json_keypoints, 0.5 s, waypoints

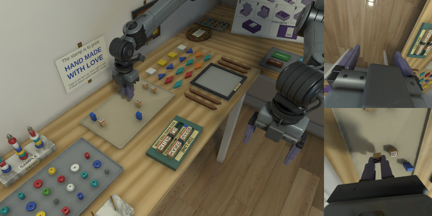R 275 -314 59, 0 0 -100, -9 100 0, 19. L 330 240 216, 0 0 -100, 0 -100 0, 94. Base. Camera 778 247 725, -56 -43 -71, -60 80 -1
{"right": {"points": [274.6, -314.2, 178.6, 276.7, -333.5, 58.6, 273.0, -294.9, 58.6]}, "left": {"points": [329.8, 240.2, 335.7, 329.8, 183.2, 215.7, 329.8, 297.2, 215.7]}, "base": [0.0, 0.0, 0.000]}

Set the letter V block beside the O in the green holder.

{"right": {"points": [274.4, -240.7, 204.1, 287.7, -249.7, 84.2, 262.4, -232.1, 84.0]}, "left": {"points": [329.6, 240.0, 335.6, 329.6, 183.0, 215.6, 329.6, 297.0, 215.6]}, "base": [-0.2, -0.1, 0.000]}
